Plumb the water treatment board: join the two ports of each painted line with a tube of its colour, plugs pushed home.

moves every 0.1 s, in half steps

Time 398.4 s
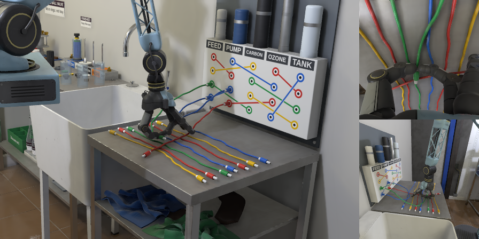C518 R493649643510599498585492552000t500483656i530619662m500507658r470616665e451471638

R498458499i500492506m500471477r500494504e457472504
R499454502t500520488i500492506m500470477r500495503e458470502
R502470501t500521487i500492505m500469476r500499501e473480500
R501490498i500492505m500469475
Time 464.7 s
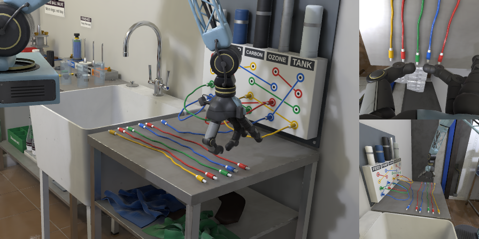C518 R543634575506600504575493566016t500480658i530624657m500519660r470625657e481464577

hold
hold
R499500502
hold
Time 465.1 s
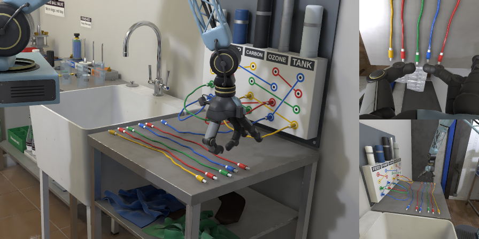C518 R543634575506600503575493566016t500480658i530624657m500519660r470625657e481464577

hold
R499500502
hold
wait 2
R491518510498498501500
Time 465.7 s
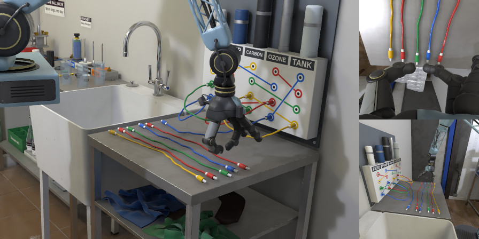C518 R543634575506600503574493566016t500480658i530624657m500519660r470625657e481464578

R484540520494494505500
R477556529492492506500
R477560529493492504500
R485558514495496503500
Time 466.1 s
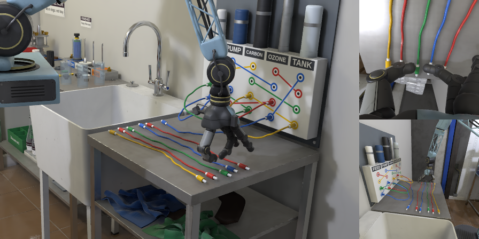C518 R538645581503600499571499570016t500480658i530624657m500519660r470625657e486472586

R498550501
R512532487
R519512479e514516489
R516504480
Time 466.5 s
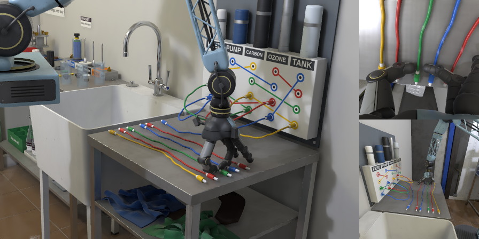C518 R540652579502600498571500570016t500480658i530624657m500519660r470625657e490478586

R513508485
R509508492m500499499
R503504497m500499500
hold
